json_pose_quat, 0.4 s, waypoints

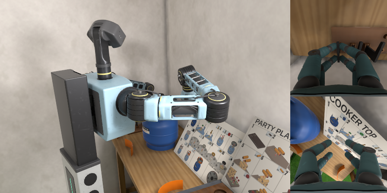R 461 -117 992, 25 11 -96, 42 -91 0, 32, tips 19 -24 131, 19 24 131, -19 24 131, -19 -24 131. L 557 394 774, 0 0 -100, -98 21 0, 2, tips 19 7 131, 19 -10 131, -19 -9 131, -19 9 131. Base. Camera -391 -957 1466, 53 79 -31, 82 -57 -5
{"right": {"position": [0.461, -0.117, 0.992], "rotation": [0.029, -0.968, -0.211, -0.136], "gripper": 0.032, "thumb": [0.019, -0.024, 0.131], "index": [0.019, 0.024, 0.131], "middle": [-0.019, 0.024, 0.131], "ring": [-0.019, -0.024, 0.131]}, "left": {"position": [0.557, 0.394, 0.774], "rotation": [0.000, -0.629, 0.777, -0.001], "gripper": 0.002, "thumb": [0.019, 0.007, 0.131], "index": [0.019, -0.010, 0.131], "middle": [-0.019, -0.009, 0.131], "ring": [-0.019, 0.009, 0.131]}, "base": [0.000, 0.000, 0.000]}

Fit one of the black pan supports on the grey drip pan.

{"right": {"gripper": 0.031, "thumb": [0.019, -0.023, 0.132], "index": [0.019, 0.023, 0.131]}, "left": {"position": [0.557, 0.394, 0.785], "gripper": 0.000, "thumb": [0.019, -0.008, 0.123], "index": [0.019, 0.013, 0.118], "middle": [-0.019, 0.013, 0.118], "ring": [-0.019, -0.012, 0.118]}}
